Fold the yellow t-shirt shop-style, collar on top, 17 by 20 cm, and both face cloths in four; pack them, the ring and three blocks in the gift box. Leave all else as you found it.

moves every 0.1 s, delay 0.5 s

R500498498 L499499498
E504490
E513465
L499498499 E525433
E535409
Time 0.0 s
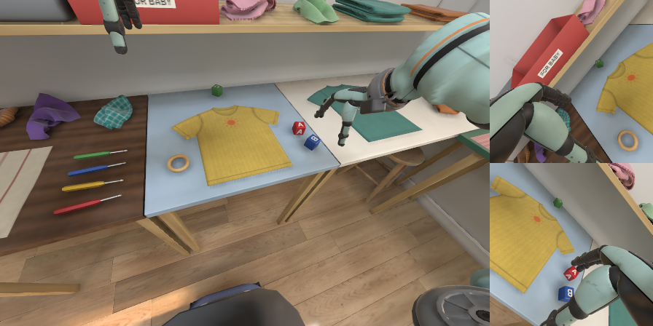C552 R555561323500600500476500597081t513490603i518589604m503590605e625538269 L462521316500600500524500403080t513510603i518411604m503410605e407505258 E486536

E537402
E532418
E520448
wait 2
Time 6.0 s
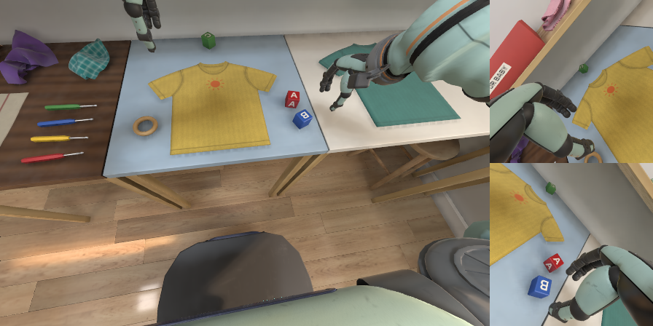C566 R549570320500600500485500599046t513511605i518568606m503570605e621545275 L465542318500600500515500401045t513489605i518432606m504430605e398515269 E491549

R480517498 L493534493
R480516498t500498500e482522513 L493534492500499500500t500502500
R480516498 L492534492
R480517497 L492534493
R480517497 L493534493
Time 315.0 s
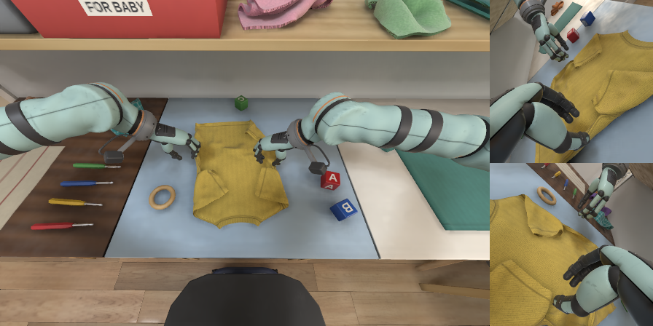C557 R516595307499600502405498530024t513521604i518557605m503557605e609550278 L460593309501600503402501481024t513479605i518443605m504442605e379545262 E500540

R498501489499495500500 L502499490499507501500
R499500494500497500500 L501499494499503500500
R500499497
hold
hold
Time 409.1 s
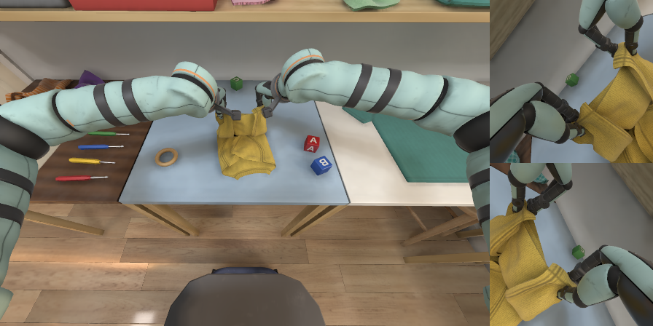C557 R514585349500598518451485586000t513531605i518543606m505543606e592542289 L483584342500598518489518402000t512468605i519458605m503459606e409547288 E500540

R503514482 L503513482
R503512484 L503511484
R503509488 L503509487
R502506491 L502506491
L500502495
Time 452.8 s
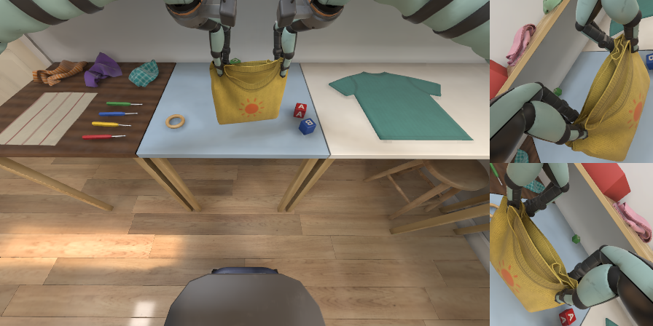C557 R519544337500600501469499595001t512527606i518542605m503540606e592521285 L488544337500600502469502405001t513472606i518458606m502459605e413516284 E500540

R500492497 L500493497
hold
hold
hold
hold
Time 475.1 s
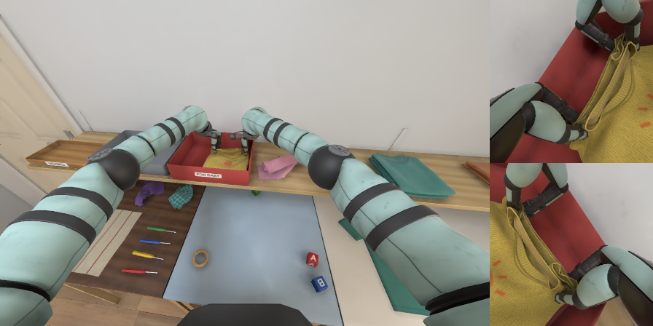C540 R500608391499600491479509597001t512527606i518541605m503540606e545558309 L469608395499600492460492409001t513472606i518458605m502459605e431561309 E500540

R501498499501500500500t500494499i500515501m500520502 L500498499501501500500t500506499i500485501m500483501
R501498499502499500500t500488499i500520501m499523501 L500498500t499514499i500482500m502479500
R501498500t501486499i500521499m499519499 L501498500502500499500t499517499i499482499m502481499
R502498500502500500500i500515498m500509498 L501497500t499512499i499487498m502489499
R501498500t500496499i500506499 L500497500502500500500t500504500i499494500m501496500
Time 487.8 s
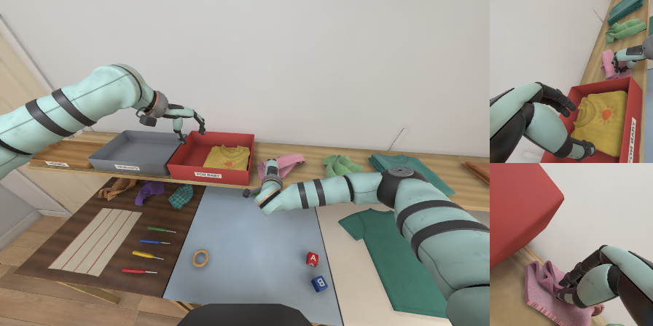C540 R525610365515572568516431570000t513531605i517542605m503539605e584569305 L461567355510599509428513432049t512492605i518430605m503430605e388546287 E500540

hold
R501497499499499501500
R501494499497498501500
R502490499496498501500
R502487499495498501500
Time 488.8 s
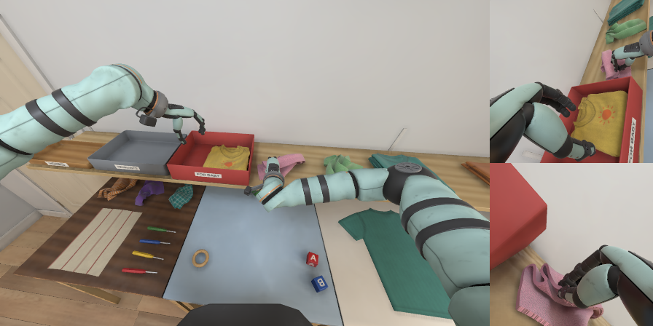C540 R525607365512576564514435575000t513533604i518541605m504535602e586565305 L461567355510599509428513432049t512492605i518430605m503430605e388546287 E500540

hold
R501498498
hold
hold
hold
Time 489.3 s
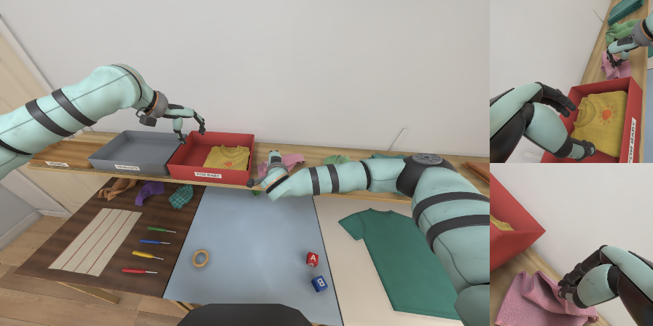C540 R526603365509581558513441580000t512533604i518541605m504535602e589559305 L461567355510599509428513432049t512492605i518430605m503430605e388546287 E500540

hold
R500498499
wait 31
Rt503520492
hold
hold
Rm500498499
hold
hold
hold
hold
hold
hold
hold
hold
hold
hold
hold
hold
hold
hold
hold
hold
hold
hold
hold
hold
hold
R501498499
R502494499499500500500t503525487i497481490m500496497
R503488499497499500500t504526486i497480489m500495497
R504482499494499501500
R505478498492499501500t504526487
R506473498491498501500e508474496 Le501500501
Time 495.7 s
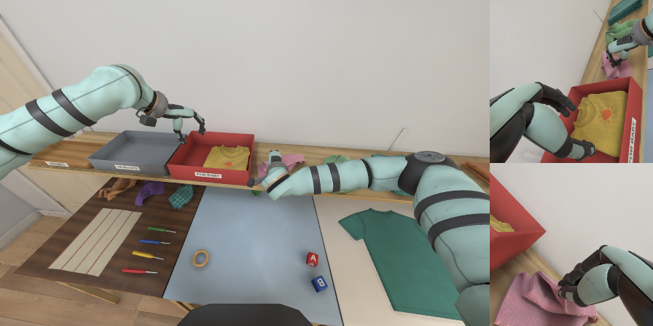C540 R526603365509581558513441580000t512534604i518541605m504535603e589558305 L461567355510599509428513432049t512492605i518430605m503430605e388546287 E500540

R507471499490498501500e508472494
R507470499490498501500e509475493
R507470498491498501500e507477493
R508471497493499501500
R509472496494500501500
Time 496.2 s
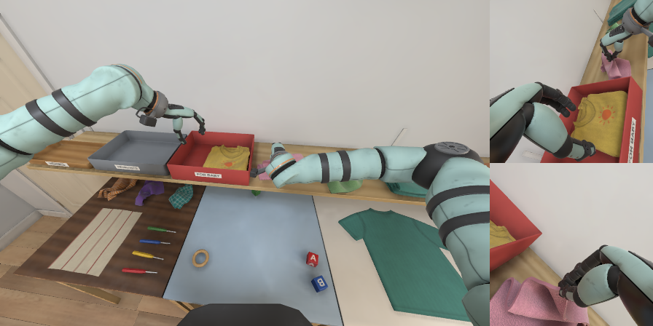C540 R528593365506587548511451587000t512535604i518541605m504535602e593549303 L461566355510599509428513432049t512492605i518430605m503430605e388546287 E500540

R509471496495500501500
R509472497495500500500
R510472497495500500500
R510472496495500501500
R510472495495501501500
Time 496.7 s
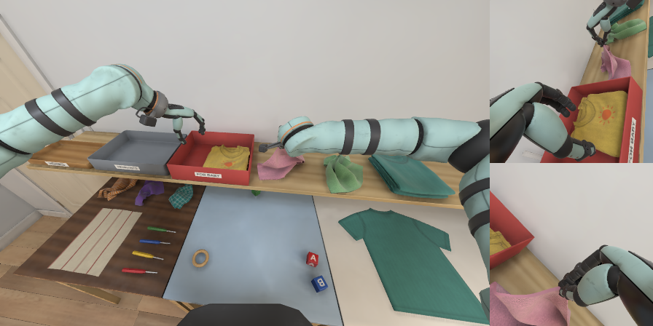C540 R532578364504594535510465593000t512536604i518541605m504535603e597537299 L461567355510599509428513432049t512492605i518430605m503430605e387545287 E500540

R510472495495501500500
R509472495496500500500
R508472495496500500500
R508472495497500500500
R507472494498500500500
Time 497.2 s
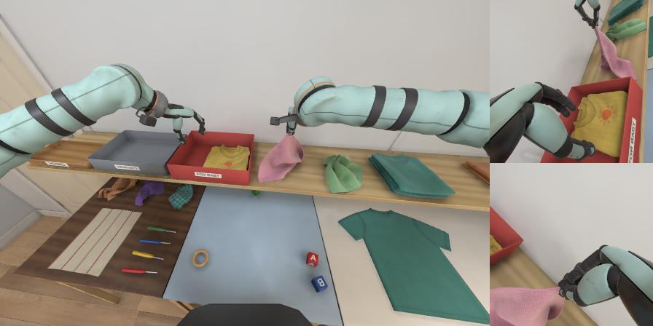C540 R537564362502597525510474596000t512536604i518542605m504535603e601528294 L461567355510599509428513432049t512492605i518430605m503430605e387545287 E500540

R507472494498500500500
R508472494498500500500
R507472493498500500500
R506472493498500500500
R506474493
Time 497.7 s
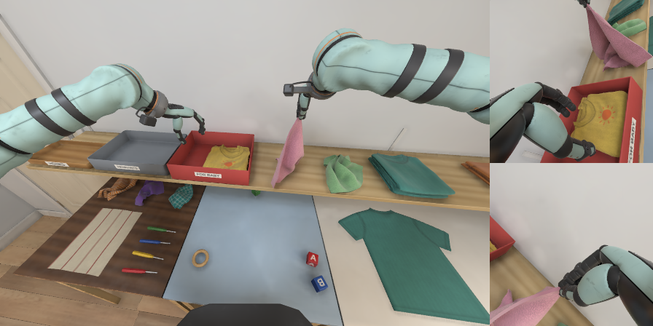C540 R541549360502598519510481598000t512536604i518541605m504535603e602522290 L461567355510599509428513432049t512492605i518430605m503430605e387545287 E500540

R506476494499501500500
R505481495499500500500
R503486496499500500500
R501492497
R501497498
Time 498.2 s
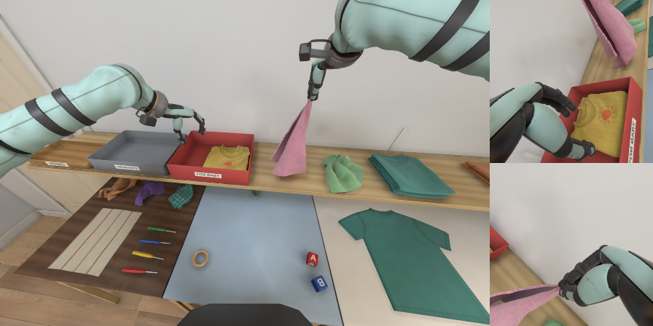C540 R545535357502599516510484598000t512536604i518542605m504535603e602516287 L461567355510599509428513432049t512492605i518430605m503430605e387545287 E500540

hold
hold
hold
hold
hold
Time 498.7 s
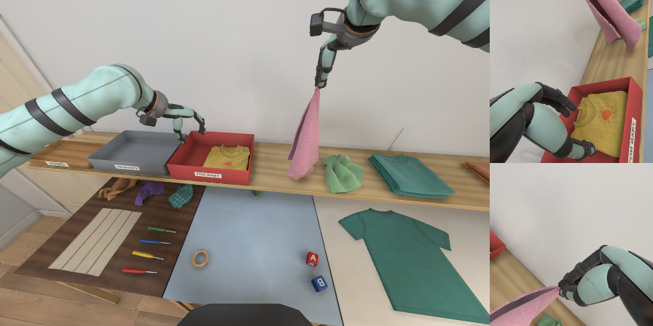C540 R546529356502599514511486598000t512536604i518542605m504535603e601513286 L461567355510599509428513432049t512492605i518430605m503430605e387546287 E500540

hold
hold
hold
hold
hold
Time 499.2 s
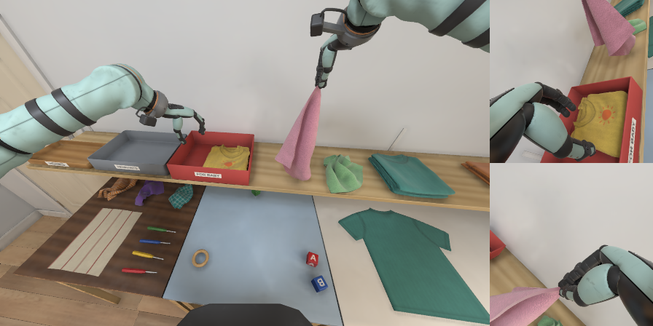C540 R546529356502599514511485598000t512536604i518542605m504535603e601513286 L461567355510599509428513432049t512492605i518430605m503430605e387545287 E500540

hold
hold
hold
hold
hold
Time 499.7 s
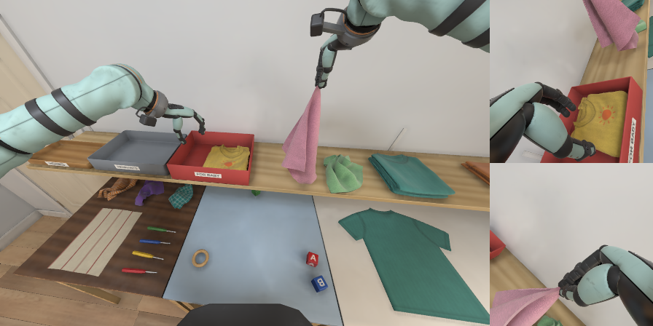C540 R546529356502599514511485598000t512536604i518542605m504535603e601513286 L461567355510599509428513432049t512492605i518430605m503430605e387545287 E500540

hold
hold
hold
hold
hold
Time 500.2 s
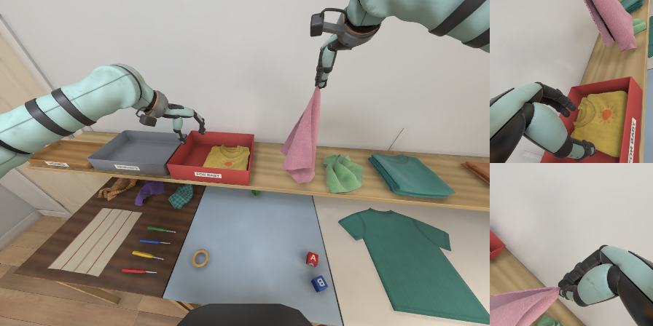C540 R546529356502599514511485598000t512536604i518542605m504535603e601513286 L461567355510599509428513432049t512492605i518430605m503430605e387545287 E500540

hold
hold
hold
hold
hold
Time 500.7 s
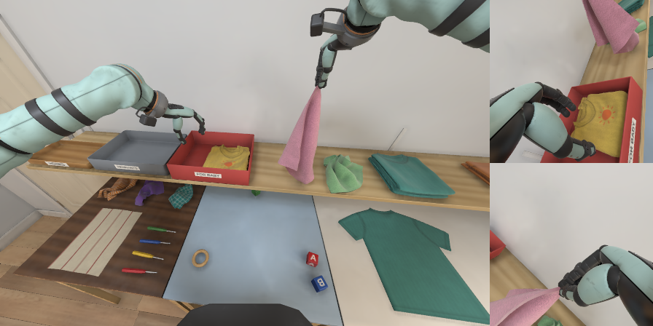C540 R546529356502599514511485598000t512536604i518542605m504535603e601513286 L461567355510599509428513432049t512492605i518430605m503430605e387545287 E500540

hold
hold
hold
hold
hold
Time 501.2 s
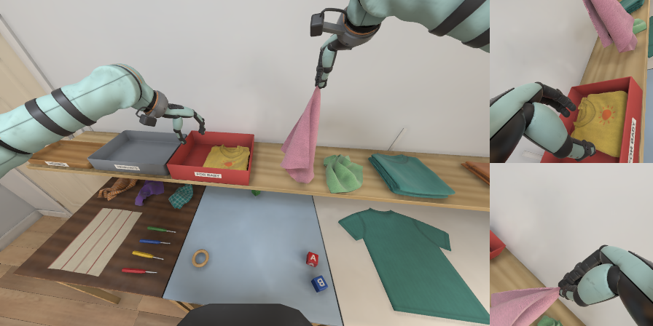C540 R546529356502599514511485598000t512536604i518542605m504535603e601513286 L461567355510599509428513432049t512492605i518430605m503430605e387545287 E500540

hold
hold
hold
hold
hold
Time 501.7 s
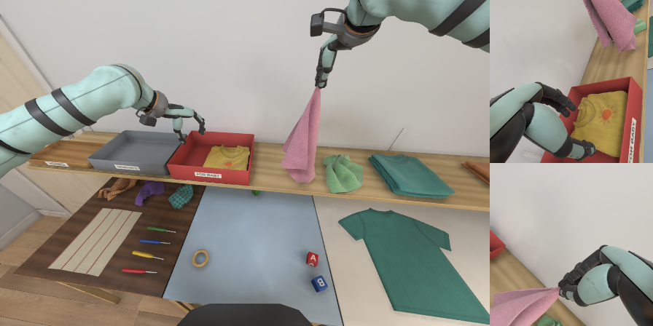C540 R546529356502599514511485598000t512536604i518542605m504535603e601513286 L461567355510599509428513432049t512492605i518430605m503430605e387545287 E500540

hold
hold
hold
hold
hold
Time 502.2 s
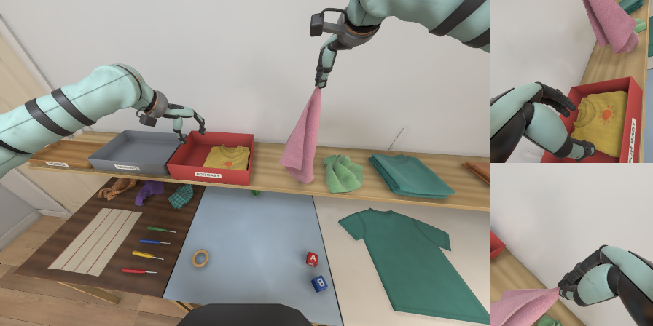C540 R546529356502599514511485598000t512536604i518542605m504535603e601513286 L461567355510599509428513432049t512492605i518430605m503430605e387545287 E500540

hold
hold
hold
hold
hold
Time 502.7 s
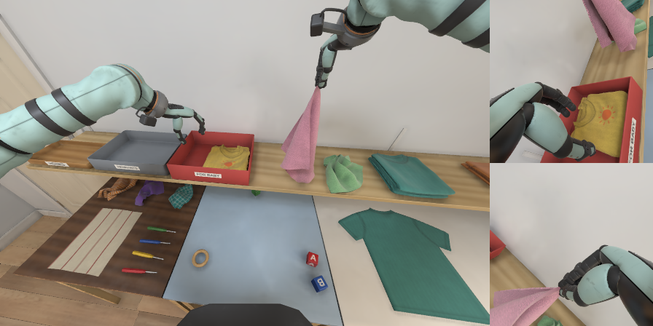C540 R546529356502599514511485598000t512536604i518542605m504535603e601513286 L461567355510599509428513432049t512492605i518430605m503430605e387545287 E500540

hold
hold
hold
hold
hold
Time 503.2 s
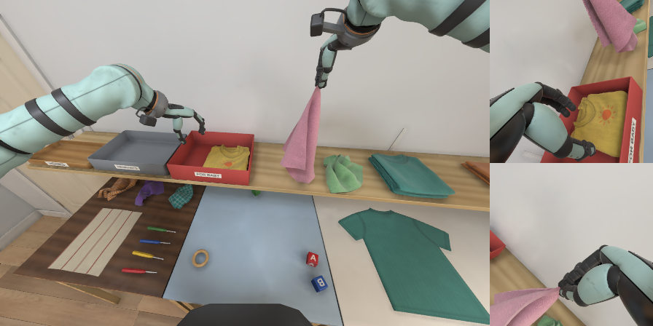C540 R546529356502599514511485598000t512536604i518541605m504535603e601513286 L461567355510599509428513432049t512492605i518430605m503430605e387545287 E500540

hold
hold
hold
hold
hold
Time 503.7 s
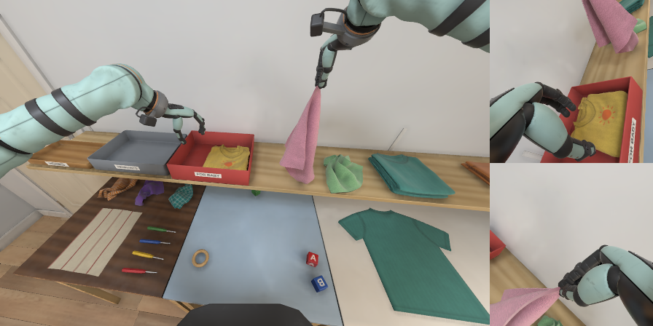C540 R546529356502599514511485598000t512536604i518541605m504535603e601513286 L461567355510599509428513432049t512492605i518430605m503430605e387545287 E500540

hold
hold
hold
hold
hold
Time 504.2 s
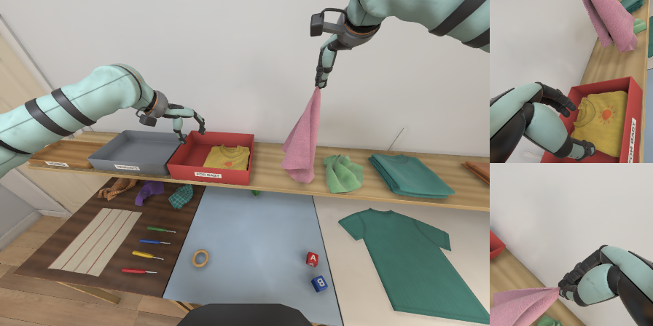C540 R546529356502599514511485598000t512536604i518541605m504535603e601513286 L461567355510599509428513432049t512492605i518430605m503430605e387545287 E500540

hold
hold
hold
hold
hold
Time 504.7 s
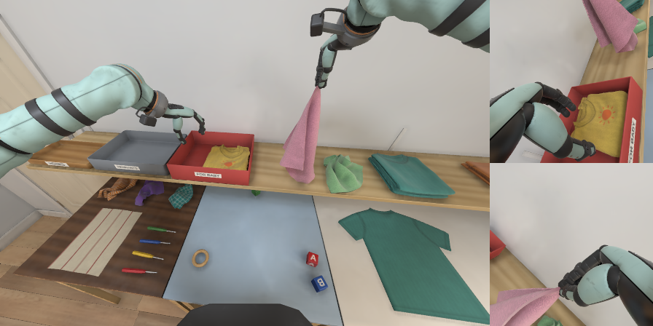C540 R546529356502599514511485598000t512536604i518541605m504535603e601513286 L461567355510599509428513432049t512492605i518430605m503430605e387545287 E500540

hold
hold
hold
hold
hold
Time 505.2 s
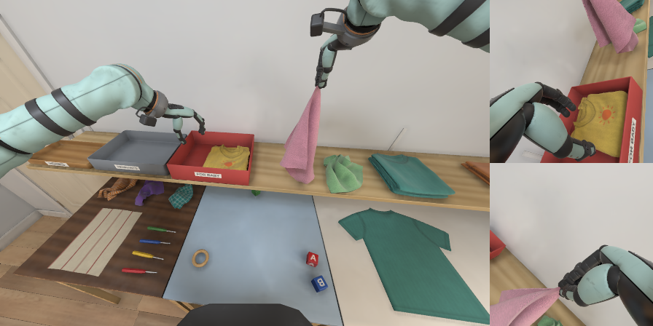C540 R546529356502599514511485598000t512536604i518541605m504535603e601513286 L461567355510599509428513432049t512492605i518430605m503430605e387545287 E500540

hold
hold
hold
hold
hold
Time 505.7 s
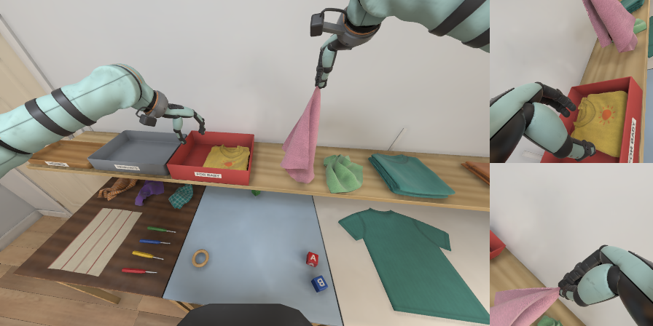C540 R546529356502599514511485598000t512536604i518541605m504535603e601513286 L461567355510599509428513432049t512492605i518430605m503430605e387545287 E500540

hold
hold
hold
hold
hold
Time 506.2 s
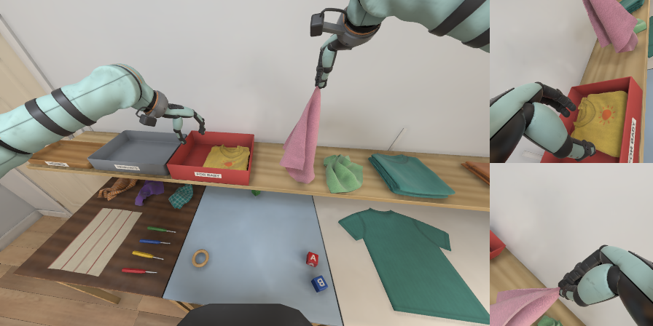C540 R546529356502599514511485598000t512536604i518541605m504535603e601513286 L461567355510599509428513432049t512492605i518430605m503430605e387545287 E500540

hold
hold
hold
hold
hold
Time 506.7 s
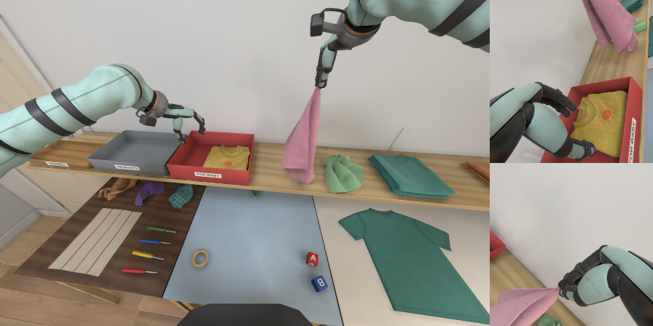C540 R546529356502599514511485598000t512536604i518541605m504535603e601513286 L461567355510599509428513432049t512492605i518430605m503430605e387545287 E500540

hold
hold
hold
hold
hold
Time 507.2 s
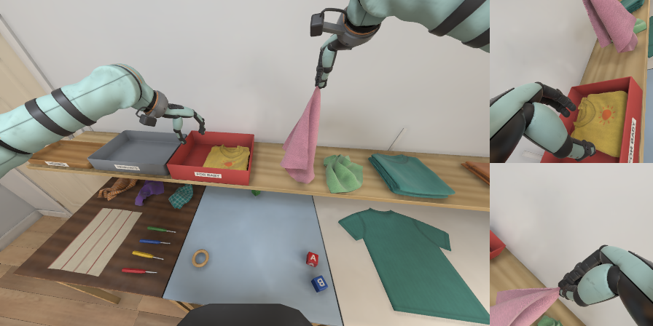C540 R546529356502599514511485598000t512536604i518541605m504535603e601513286 L461567355510599509428513432049t512492605i518430605m503430605e387545287 E500540

hold
hold
hold
hold
hold
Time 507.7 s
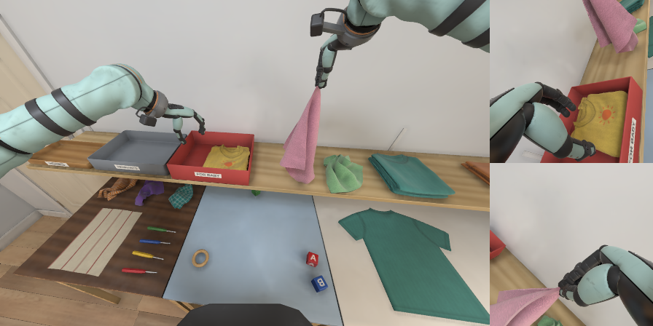C540 R546529356502599514511485598000t512536604i518541605m504535603e601513286 L461567355510599509428513432049t512492605i518430605m503430605e387545287 E500540

hold
hold
hold
hold
hold
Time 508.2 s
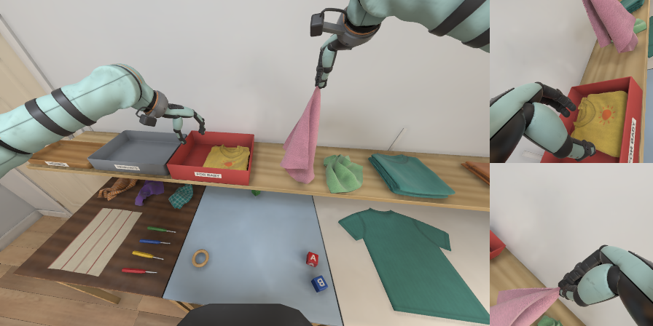C540 R546529356502599514511485598000t512536604i518541605m504535603e601513286 L461567355510599509428513432049t512492605i518430605m503430605e387545287 E500540

hold
hold
hold
hold
hold
hold
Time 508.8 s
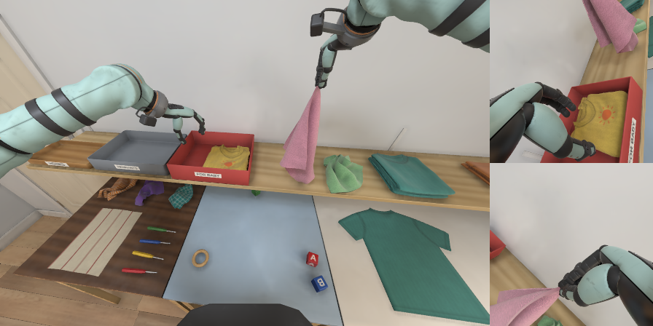C540 R546529356502599514511485598000t512536604i518541605m504535603e601513286 L461567355510599509428513432049t512492605i518430605m503430605e387545287 E500540

hold
hold
hold
hold
hold
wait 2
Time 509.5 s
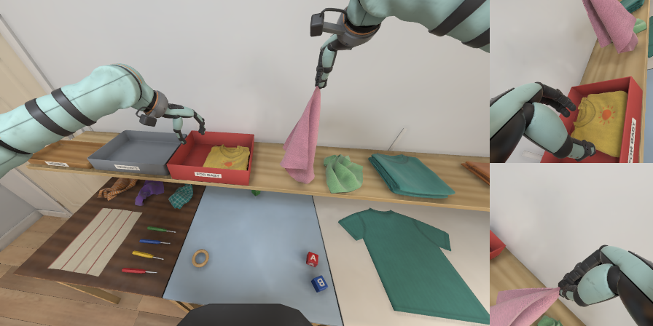C540 R546529356502599514511485598000t512536604i518541605m504535603e601513286 L461567355510599509428513432049t512492605i518430605m503430605e387545287 E500540

hold
hold
hold
hold
hold
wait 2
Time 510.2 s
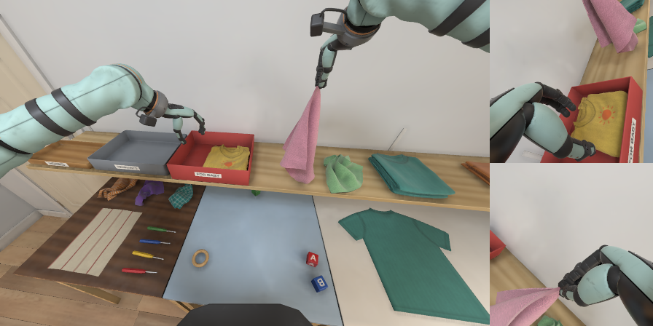C540 R546529356502599514511485598000t512536604i518541605m504535603e601513286 L461567355510599509428513432049t512492605i518430605m503430605e387545287 E500540

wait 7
R500498499500502501500 L505499497501498498500i500502500m500501500
R499498499500504501500 L510499494502496497500t500496499i500504500m500505500
R498499499500507500500 L515499492503494496500i500504500
R498499499500510500500 L519500490504493495500t500496500
R497498499500511500500 L522501489504492493500t500494500i500505500
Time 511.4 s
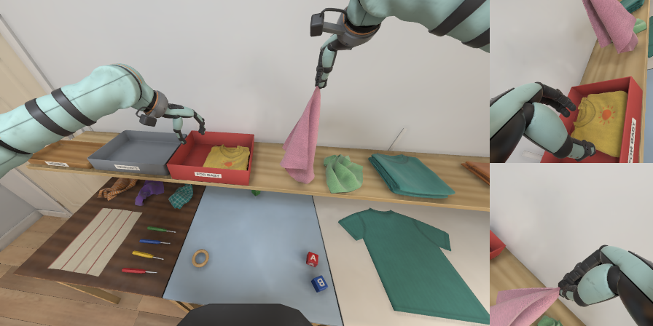C540 R546529356502599514511485598000t512536604i518541605m504535603e601513286 L461567355510599509428513432049t512492605i518430605m503430605e387545287 E500540

R498498500500512500500 L523501489505491492500t500499500i500501500
R498499500500512500500 L523502488505491493500
R498499500500512500500 L523502489505491493500
R498499501500512500500 L522502490505491492500
R498499500500512500500 L521502490504491492500
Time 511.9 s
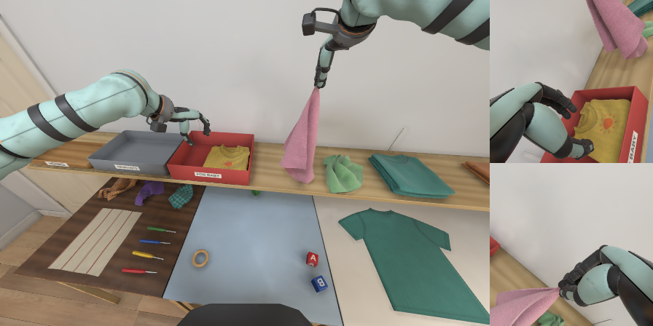C540 R545529356503599514523486596000t512536604i518541605m504535603e597510287 L468567352515598515437522426041t513488604i518434605m503434605e387546287 E500540

R497498500500511500500 L519503491504490492500
R497498500500510500500 L518503491504490492500
R498498500501509499500 L517503491503491492500
R498499500501508499500 L517504492502492491500
R498499500500507500500 L517506492502492491500
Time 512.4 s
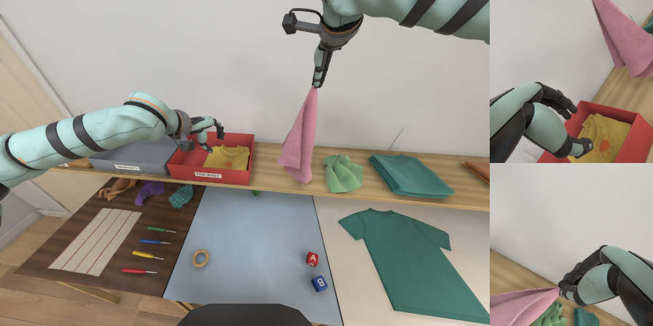C540 R544529357505599512544487589000t512535604i518541605m504535603e590506288 L481569347525593528455537419040t512487604i518435605m503434605e391550291 E500540

R498499501500507500500 L516506492503491491500
R498498501500508500500 L515506492503491491500
R497498501501508500500 L515506492503491491500e518520508
R497499500501507500500 L515507492502491491500e521519508
R497499500500507500500 L515507493502491491500e522524506
